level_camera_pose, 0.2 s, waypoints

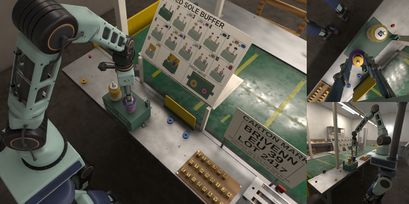R -102 861 626, 0 100 0, -17 0 99, 40. Base. Camera 1060, 0 82 57, 100 0 0
R474715406500600500483500599040 B500500500

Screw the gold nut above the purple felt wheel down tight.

R474715406500600500440500580040
